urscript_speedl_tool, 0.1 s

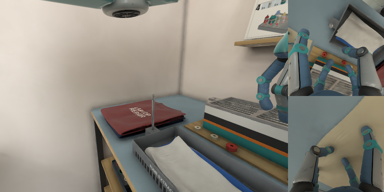R 443 259 43, 1 100 2, 90 -2 44, 29, tips 0 -15 122, 73 0 123, 0 27 123, -73 0 123. L 223 71 176, 0 100 -1, -97 0 -24, 29, tips 0 26 123, 76 0 122, 0 -16 123, -41 0 123. Base. Head 39 15. Camera 271, 0 26 97, 100 0 0

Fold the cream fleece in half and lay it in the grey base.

speedl(in_tool([-0.014, -0.111, -0.001, 0.00, 0.00, 0.00]), a=5) # right
rq_move(196) # right
set_thumb([0.000, 0.000, 0.000]) # right
set_index([0.000, 0.000, 0.000]) # right
set_middle([0.000, 0.000, 0.000]) # right
set_ring([0.000, 0.000, 0.000]) # right
speedl(in_tool([0.000, 0.000, 0.000, 0.00, 0.00, 0.00]), a=5) # left
rq_move(196) # left
set_thumb([0.000, 0.000, 0.000]) # left
set_index([0.000, 0.000, 0.000]) # left
set_middle([0.000, 0.000, 0.000]) # left
set_ring([0.000, 0.000, 0.000]) # left
set_base([0.000, 0.000, 0.00])
set_head([0.00, 0.00])
